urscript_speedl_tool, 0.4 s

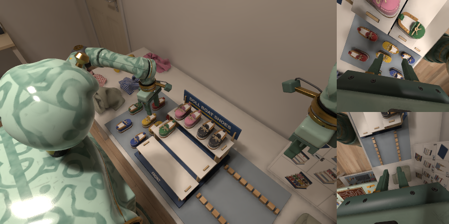R 289 389 214, 0 100 0, 75 0 66, 23. L -81 611 548, 7 100 -5, -50 -1 -87, 51. Base. Camera 799, -2 76 65, 100 2 0

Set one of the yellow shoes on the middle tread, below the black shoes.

speedl(in_tool([0.000, 0.000, 0.000, 0.00, 0.00, 0.00]), a=5) # right
rq_move(201) # right
speedl(in_tool([-0.088, -0.032, 0.007, 0.11, -0.09, -1.69]), a=5) # left
rq_move(137) # left
set_base([0.000, 0.000, 0.000])
